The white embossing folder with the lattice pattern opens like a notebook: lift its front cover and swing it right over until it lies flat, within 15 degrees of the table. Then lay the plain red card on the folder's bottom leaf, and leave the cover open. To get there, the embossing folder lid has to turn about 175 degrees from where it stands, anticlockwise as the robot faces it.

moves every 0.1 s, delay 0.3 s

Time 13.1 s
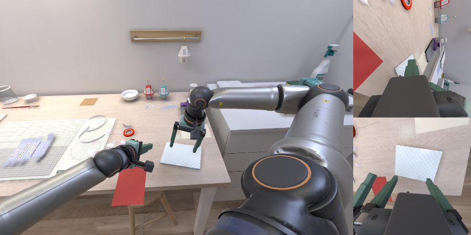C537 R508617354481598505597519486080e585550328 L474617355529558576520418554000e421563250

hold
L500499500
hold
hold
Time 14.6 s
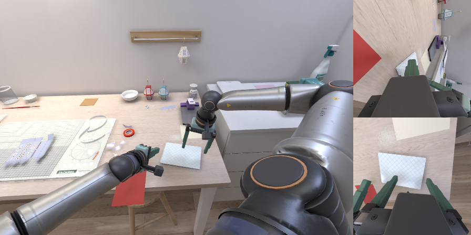C537 R517625357485599503597516482080e588546325 L478625357529558577521418554000e427569252

R500510500 L500509499
L500505500
R500503500
hold
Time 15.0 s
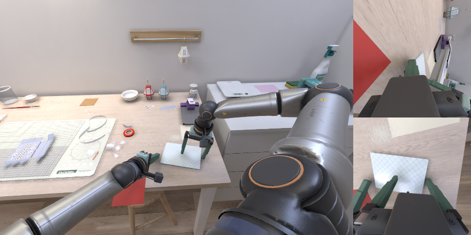C537 R517634358485599503597515482080e586549327 L478634357530557576521418554000e430575251

hold
R498501501 L502501500
R495499501 L504500500500499500500
R493499502 L506499499
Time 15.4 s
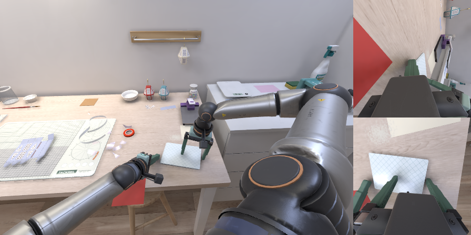C537 R517634358485599503597515482080e585549328 L478634357530557577521418553000e430575252

R494498501500501501500 L506499499e502498502
R496493501500500503500 L504500500e503496503
R496487500501500505500 Le502498501
R496480501502500506500
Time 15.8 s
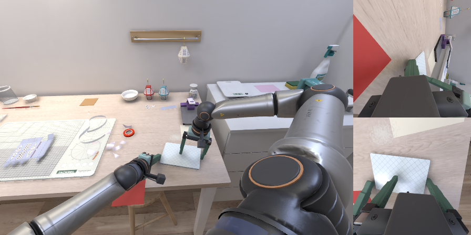C537 R515634358485599503597515482080e585550328 L480634356529557577520418553000e430576251

R495475501501500508500e511492488
R493471501501500509500
R492472501502500509500
R494482501502500507500
